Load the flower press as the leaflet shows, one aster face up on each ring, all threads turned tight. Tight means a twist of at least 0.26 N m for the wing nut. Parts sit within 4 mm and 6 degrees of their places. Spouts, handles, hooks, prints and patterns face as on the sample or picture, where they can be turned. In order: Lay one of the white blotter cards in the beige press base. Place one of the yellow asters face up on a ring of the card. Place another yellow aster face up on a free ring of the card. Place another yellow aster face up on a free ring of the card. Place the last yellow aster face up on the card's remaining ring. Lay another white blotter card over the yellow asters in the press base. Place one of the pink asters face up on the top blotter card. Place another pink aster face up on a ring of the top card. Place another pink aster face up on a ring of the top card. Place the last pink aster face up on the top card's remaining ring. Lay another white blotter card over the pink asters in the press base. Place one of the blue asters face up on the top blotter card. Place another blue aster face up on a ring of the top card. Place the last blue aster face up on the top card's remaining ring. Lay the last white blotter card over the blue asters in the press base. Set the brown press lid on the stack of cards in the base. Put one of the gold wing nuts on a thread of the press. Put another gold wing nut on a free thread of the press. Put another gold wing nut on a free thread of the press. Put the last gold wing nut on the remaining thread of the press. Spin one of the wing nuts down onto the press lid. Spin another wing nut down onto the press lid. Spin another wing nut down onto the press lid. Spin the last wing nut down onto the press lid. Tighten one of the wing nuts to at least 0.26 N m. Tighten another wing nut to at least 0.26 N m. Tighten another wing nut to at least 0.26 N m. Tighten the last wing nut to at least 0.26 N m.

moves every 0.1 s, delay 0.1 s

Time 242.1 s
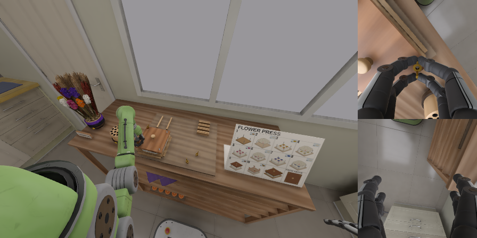C544 R647650245500600500503500600126t518426647i518574647m482574647r482426647e575611234 L434662363500600500412500452000t518507646i518494646m482493645r482506645e449618290

Lt500501500i500499500m500499500r500501500
Lt500501499i500498499m500498499r500501499
Lt500501499i500498499m500498499e501512501
Lt500503499i500497500m500496500r500502499e501511501
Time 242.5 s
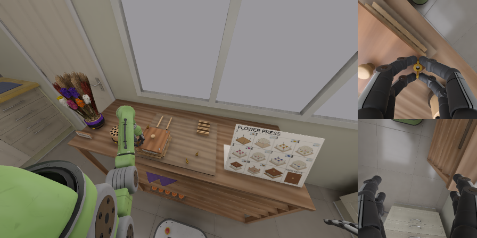C544 R647650245500600500503500600126t518426647i518574647m482574647r482426647e575611234 L434662363500600500410500457002t518510646i518492646m482492645r482509646e449619290

Li500497500
Lt500502500m500499500
Lt500500501i500499500
Li500498500m500499500r500502500
L499496499t500501501i500497501m500498501r500502501
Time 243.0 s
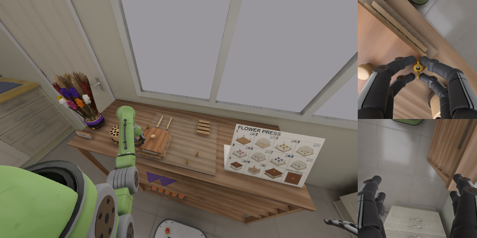C544 R647650245500600500503500600126t518426647i518574647m482574647r482426647e575610233 L434662363500600500410500457008t518512645i518489646m482489645r482511645e449621290

L500492499t500502500i500497501m500497501r500503501
L502488498m500497501
L507487497500501500500t500502500e503487497
L517487495500502500500i500499500
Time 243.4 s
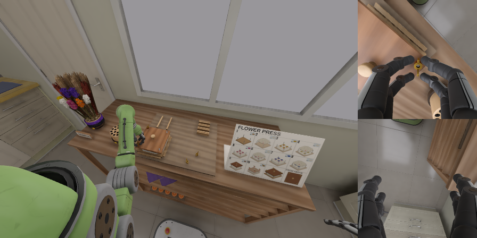C544 R647650245500600500503500600126t518426647i518574647m482574647r482426647e575610233 L435660362500600500410500457012t518514646i518486646m482487646r482514646e449619290

L527489492500503500500
L539495487500503500500r500501500
L549496486500503500500
L554499485500503500500
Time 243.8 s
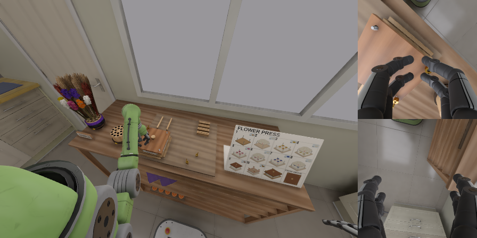C544 R647651245500600500503500600126t518426647i518574647m482574647r482426647e575612233 L445657360500600500408500460013t518515646i518485646m482486646r482514646e453617286

L555500485500503500500
L553500485500503499500
L552500485499503499500
L552500485499503499500e513501496
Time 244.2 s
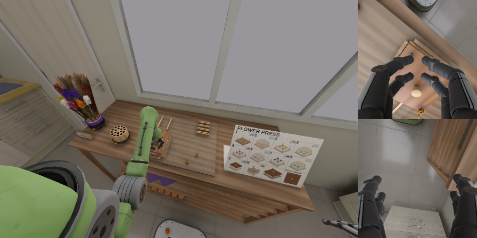C544 R647651245500600500503500600126t518426647i518574647m482574647r482426647e575612233 L468657354499600501407499464014t518515646i518485646m482485646r482515646e459616280

L553500485500504499500e513504498
L553500485500504499500
L553500485500503499500
L552502485500503499500
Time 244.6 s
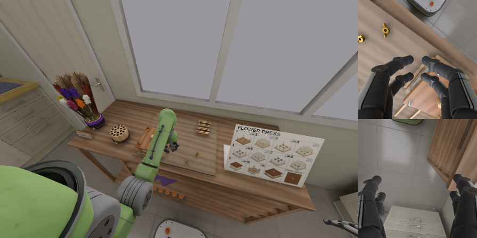C544 R647650245500600500503500600126t518426647i518574647m482574647r482426647e575611233 L487656349499600501405499469014t518515646i518485646m482485646r482515646e465615278

L549505486500503499500
L540513489499503499500
L528523492499503499500
L515531495500503499500
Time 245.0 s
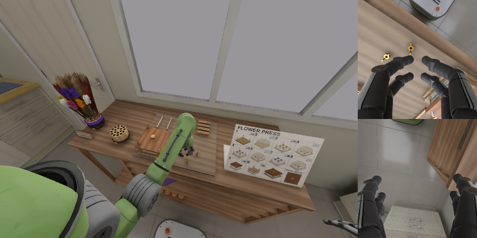C544 R647650245500600500503500600126t518426647i518574647m482574647r482426647e575611234 L508658343499600501404499473014t518515646i518485646m482485646r482515646e471615279

L505534497501503499500
L500528499
L499518499
L499508499
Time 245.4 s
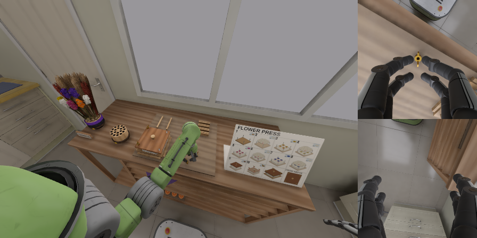C544 R647650245500600500503500600126t518426647i518574647m482574647r482426647e574611233 L514672341499600500403499477014t518515646i518485646m482485646r482515646e472621278

L499503499
hold
hold
L498501499
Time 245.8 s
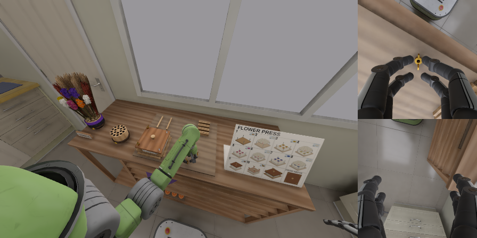C544 R647650245500600500503500600126t518426647i518574647m482574647r482426647e575611233 L514674341500600501403500477014t518515646i518485646m482485646r482515646e471622278

L498503499499501500500
L498506498
L498509498
L498511497
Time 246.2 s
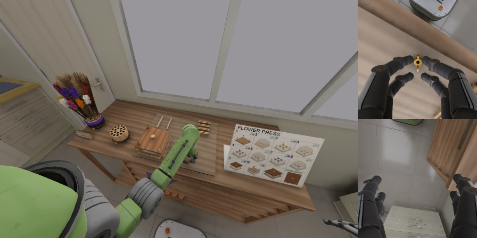C544 R647650245500600500503500600126t518426647i518574647m482574647r482426647e575611233 L514676341499600499403499478014t518515646i518485646m482485646r482515646e471623278

L498511498
L499509498
L499505499500500499500
hold
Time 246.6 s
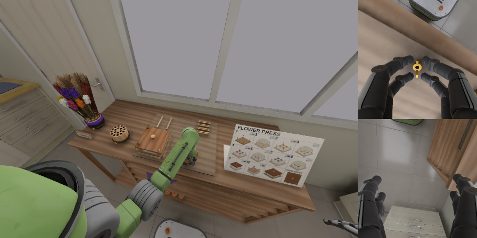C544 R647650245500600500503500600126t518426647i518574647m482574647r482426647e575611233 L514680340500600500403499478014t518515646i518485646m482485646r482515646e471625277

hold
L499500500
Lt500496500i500505500m500504500r500496500
hold
Lt500496500i500505500r500496500
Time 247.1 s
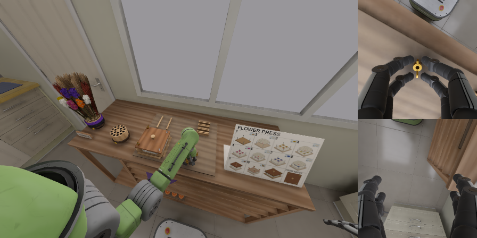C544 R647650245500600500503500600126t518426647i518574647m482574647r482426647e575611233 L514681341500600499403500478012t518514646i518486647m482486646r482515646e471625277

Lt500496500i500505500m500504500r500495500
Lt500496500i500505500m500504500
Lt500496500i500505500m500504500r500495500
Lt500501500i500500499m500504500r500495500
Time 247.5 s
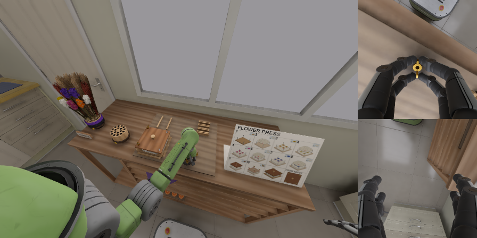C544 R647650245500600500503500600126t518426647i518574647m482574647r482426647e575611233 L514681341500600499403500478001t518509647i518492647m482491646r482509647e471625277

Lt500493497i500511495m500509496r500490496
Lt500480489i500529482m500527484r500473483
Lt500470480i500542468m500541468r500460468
L499498499t500468478i500544464m500543465r500458465
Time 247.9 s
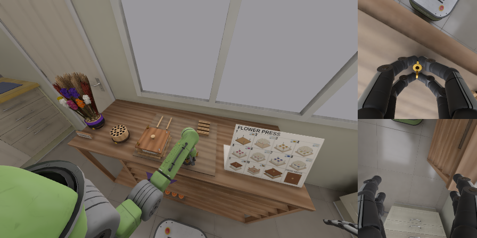C544 R647650245500600500503500600126t518426647i518574647m482574647r482426647e575611233 L514681340500600499403500478000t518507646i518494646m482493646r482506646e471625277

L498495499i500543465m500542466r500459466
L493492501t500470479r500459467
L487488504500499500500
L479485508500497500500
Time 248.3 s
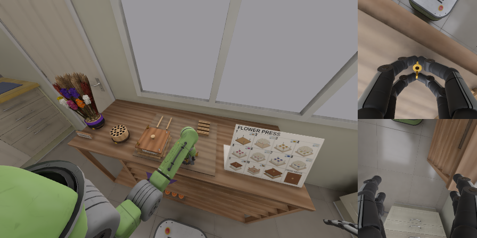C544 R647650245500600500503500600126t518426647i518574647m482574647r482426647e574611233 L512679341500600499403500478000t518506645i518494646m482493645r482506645e470625277

L470483512500496500500
L462483515500495500500
L457482516500495500500
L455481517500494500500
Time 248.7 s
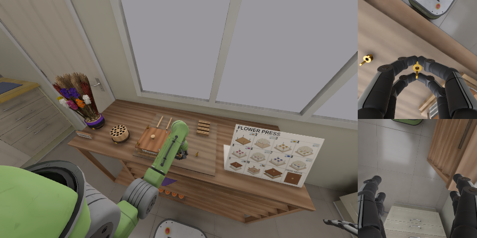C544 R647650245500600500503500600126t518426647i518574647m482574647r482426647e575611233 L500672346500600499404500472000t518506645i518494646m482493645r482506645e467622278

L455480517500494501500
L456480517500494501500
L458479516500495501500
L461480515500495500500
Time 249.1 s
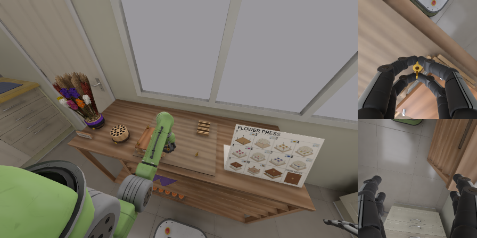C544 R647650245500600500503500600126t518426647i518574647m482574647r482426647e575611233 L482664354500600499407500464000t518506645i518494646m482493645r482506645e463618280

L466482513500495500500e492494511
L472486510501496501500
L481490506501498501500
L490494503
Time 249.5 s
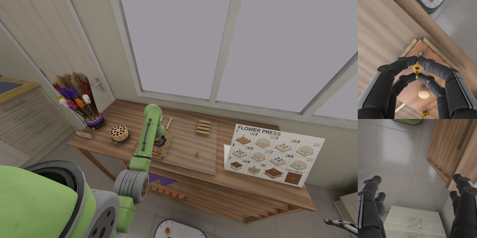C544 R647649245500600500503500600126t518426647i518574647m482574647r482426647e575611233 L469657359500600500409500458000t518506645i518494646m482493645r482506645e460615285

L496497501
hold
hold
hold
L500500497
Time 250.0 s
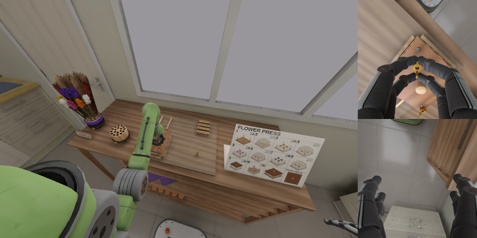C544 R647650245500600500503500600126t518426647i518574647m482574647r482426647e575611233 L467656359500600500409500458000t518506645i518494646m482493645r482506645e459614286

L501501494
L503503489
L504505486
L504507486
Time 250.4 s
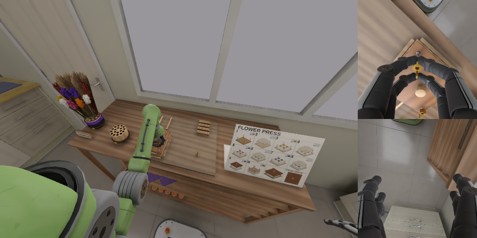C544 R647650245500600500503500600126t518426647i518574647m482574647r482426647e575611233 L468657356500600500409500458000t518506645i518494646m482493645r482506645e459614283

L503507489
L502508493
L500508497
L499508499
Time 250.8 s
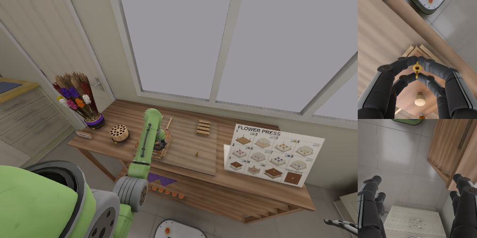C544 R647650245500600500503500600126t518426647i518574647m482574647r482426647e575611234 L470660353500600500409500458000t518506645i518494646m482493645r482506645e459616279

L499506499
L499503499
L499502499
hold
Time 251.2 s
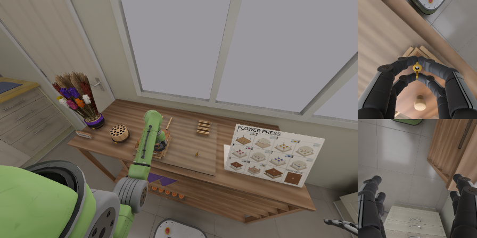C544 R647650245500600500503500600126t518426647i518574647m482574647r482426647e575611233 L470662353500600500409500458000t518506645i518494646m482493645r482506645e459618279

hold
hold
L500501499500521500500
L500501499500543500500
L499501499500554500500
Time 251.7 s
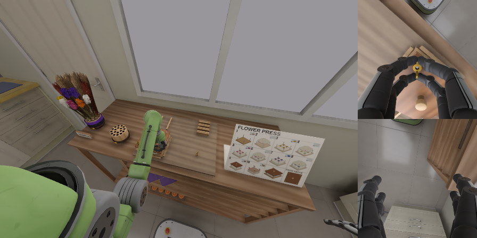C544 R647650245500600500503500600126t518426647i518574647m482574647r482426647e575611234 L470662353500600500406500467000t518506645i518494646m482493645r482506645e459618279

L499501499500556500500
L500501499500556500500e500503500
L500501499500556500500e500499500
L500501499500556500500
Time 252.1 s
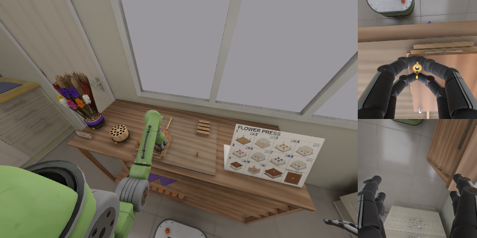C544 R647650245500600500503500600126t518426647i518574647m482574647r482426647e575611234 L470662353500600500409500542000t518506645i518494646m482493645r482506645e459621280

Re500501500 L500501498500553500500t500477486i500535476m500534477r500467477e500502499
L500501498500534500500t500492496i500513494m500513494r500487494
L500501498500514499500t500501500i500500501m500500501r500500501
Lt500501500i500499500m500499500r500501500
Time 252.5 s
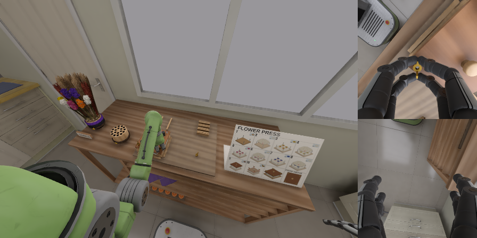C544 R647651245500600500503500600126t518426647i518574647m482574647r482426647e575612233 L470663353500600499455500589000t518507645i518494646m482493645r482506646e460622280

Lt500501500i500498500m500498500r500501500
Lt500501499i500498499m500498499r500501499
Lt500503499i500496499m500496499r500502499
Li500497500m500497500r500502499
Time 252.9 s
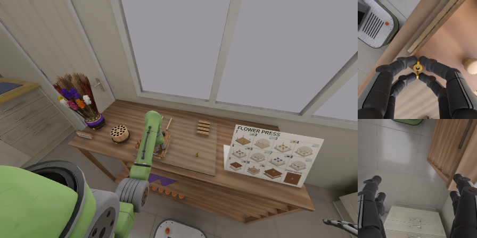C544 R647651245500600500503500600126t518426647i518574647m482574647r482426647e575612234 L470663353500600500458501591003t518510646i518491646m482491646r482510646e459622280

L499500499
Lt500499500
L499499500t500500501i500498500r500502500
L499496500t500501501i500497500m500498501r500502501
L500493499t500503501m500497501r500503501
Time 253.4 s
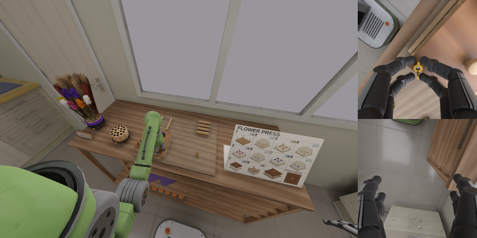C544 R647651245500600500503500600126t518426647i518574647m482574647r482426647e575612233 L470664353500600499458501591007t518512645i518488646m482488646r482512645e459622280

L503488499500498500500
L507486499500496500500i500499501
L517486500500494500500
L529490499500492500500
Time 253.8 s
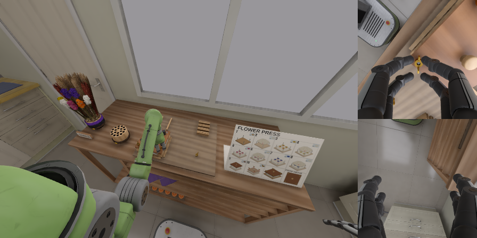C544 R647651245500600500503500600126t518426647i518574647m482574647r482426647e575612233 L471659353500600500455500589013t518514646i518486646m482486646r482514646e460619280

L542493500500490500500
L551497500500489500500
L555499500500489500500
L557499500500489500500
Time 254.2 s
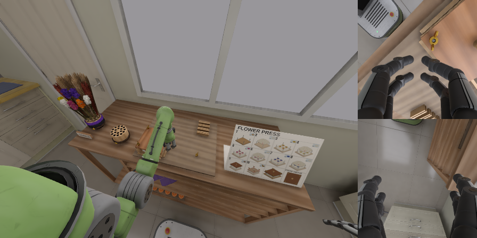C544 R647651245500600500503500600126t518426647i518574647m482574647r482426647e575612234 L485657353500600499445500584013t518515646i518485647m482486646r482514646e465615283

L557499499500489499500
L556500499501489499500
L554501500501489499500
L551504500501489499500
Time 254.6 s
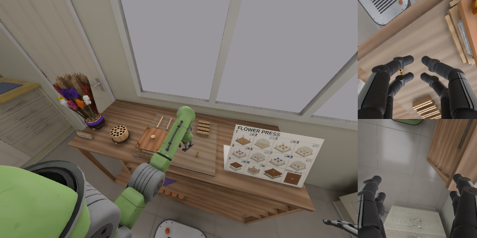C544 R647651245500600500503500600126t518426647i518574647m482574647r482426647e575612233 L511657353499600499431500573013t518515646i518485647m482486646r482514646e474611288

L541512500500489499500
L530522499500490499500
L516531500500491499500
L506535500501492499500
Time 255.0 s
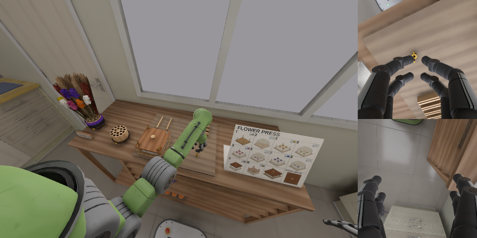C544 R647651245500600500503500600126t518426647i518574647m482574647r482426647e574612233 L529662353499600499421500561013t518515646i518485647m482486646r482514646e484609292

L500529500501494499500
L498520499501496499500
L498509499
hold
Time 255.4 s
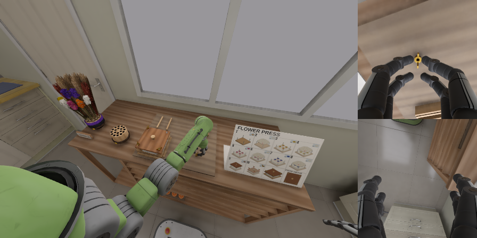C544 R647651245500600500503500600126t518426647i518574647m482574647r482426647e574612233 L531673353500600499416500554013t518515646i518485647m482486646r482514646e485614292

hold
L498501500
L498504500
L498507499
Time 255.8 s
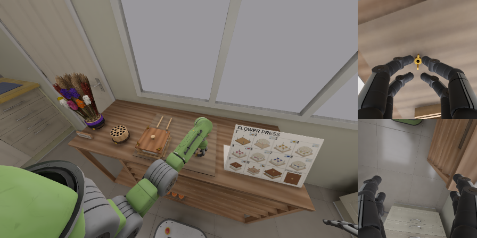C544 R647651245500600500503500600126t518426647i518574647m482574647r482426647e574612233 L531675353500600500415500553013t518515646i518485647m482486646r482514646e484615292

L498509499500501500500
L498511499
L498511499
L499509499
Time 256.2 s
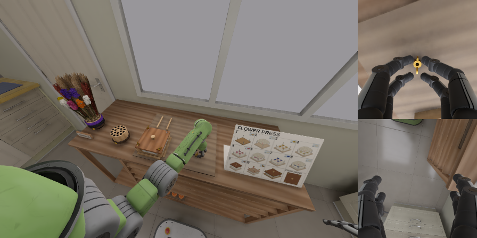C544 R647651245500600500503500600126t518426647i518574647m482574647r482426647e574612233 L531678353500600500416500554013t518515646i518485647m482486646r482514646e484616292

L499505499t500498500i500504499m500502500r500498500
Lt500496500i500506499m500505500r500496500
L498500499
Lt500496500i500505500m500505500r500496500
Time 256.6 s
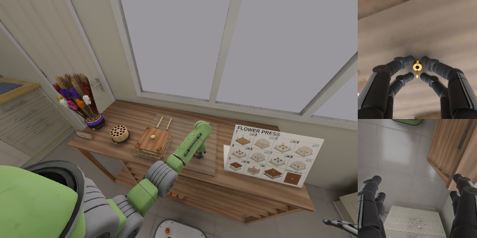C544 R647651245500600500503500600126t518426647i518574647m482574647r482426647e574612233 L531681353500600500416500554011t518514646i518487647m482486647r482514646e484617292

Lt500496500i500504500m500505500r500496500
Lt500496500i500504500m500505500r500496500
Lt500501500i500499500m500505500r500495500
L499500499t500494497i500510495m500510495r500490495
